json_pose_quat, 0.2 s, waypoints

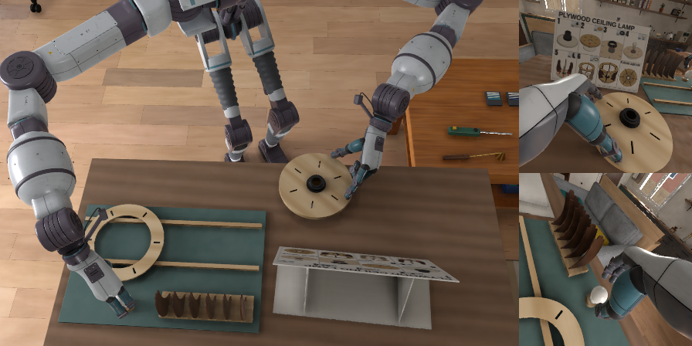R 734 -666 107, 0 0 -100, 98 20 0, 60, tips 22 18 153, 34 98 154, 9 99 155. L 654 36 84, -13 -63 -77, -98 21 -1, 85, tips 21 13 152, 22 -129 152, 8 -54 93. Base. Camera 1276 -447 1394, -48 17 -86, 40 91 -4
{"right": {"position": [0.734, -0.666, 0.107], "rotation": [0.002, 0.631, 0.776, 0.000], "gripper": 0.060, "thumb": [0.022, 0.018, 0.153], "index": [0.034, 0.098, 0.154], "middle": [0.009, 0.099, 0.155]}, "left": {"position": [0.654, 0.036, 0.084], "rotation": [0.263, 0.587, -0.733, 0.219], "gripper": 0.085, "thumb": [0.021, 0.013, 0.152], "index": [0.022, -0.129, 0.152], "middle": [0.008, -0.054, 0.093]}, "base": [0.000, 0.000, 0.000]}

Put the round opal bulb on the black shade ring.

{"right": {"position": [0.735, -0.666, 0.076], "thumb": [0.022, 0.017, 0.153], "index": [0.034, 0.099, 0.154]}, "left": {"rotation": [0.262, 0.588, -0.734, 0.217], "gripper": 0.084, "index": [0.021, -0.129, 0.153]}}
